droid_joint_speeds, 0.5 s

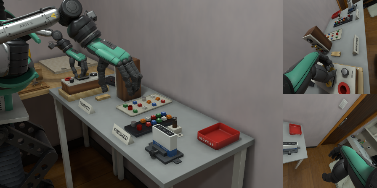R joints 84 138 -54 139 90 -74 48, 262 -478 343, 1 -1 -100, 77 -63 1, 60, tips 15 9 124, 21 84 125, 4 84 125, -12 85 122, -27 87 109. L joints 76 97 -88 119 103 -40 -31, 398 339 114, 0 -1 -100, -73 68 0, 7, tips 21 -35 124, 24 -59 125, 6 -56 124, -10 -43 56, -22 -42 51. Torso joints 264. Base. Camera -43 -1186 645, 43 82 -39, 88 -47 -3

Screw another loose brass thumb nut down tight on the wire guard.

[0.00, 0.00, 0.01, 0.00, 0.00, 0.00, 0.00, 0.37, 0.000, 0.000, 0.000, 0.000, 0.000, 0.000, 0.000, 0.000, 0.000, 0.000, 0.000, 0.000, 0.000, 0.000, 0.000, 0.00, 0.00, 0.00, 0.00, 0.01, 0.00, -0.01, 0.84, 0.010, 0.032, 0.008, 0.003, -0.023, 0.005, 0.000, -0.020, 0.004, 0.000, 0.000, 0.000, 0.000, 0.000, 0.000, 0.000, 0.000, 0.000, 0.000]
